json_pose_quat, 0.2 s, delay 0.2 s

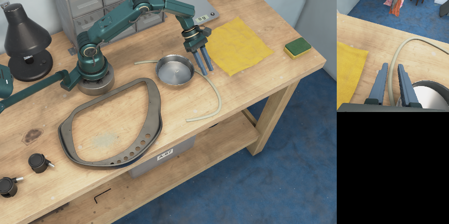R 355 238 53, 63 -19 -75, -27 -96 2, 22. Camera 662 -642 1194, -25 47 -84, 86 51 4
{"arm": {"position": [0.355, 0.238, 0.053], "rotation": [0.058, 0.927, -0.124, 0.348], "gripper": 0.022}}

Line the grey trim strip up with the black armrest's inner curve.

{"arm": {"position": [0.359, 0.241, 0.047], "rotation": [0.060, 0.925, -0.169, 0.336]}}
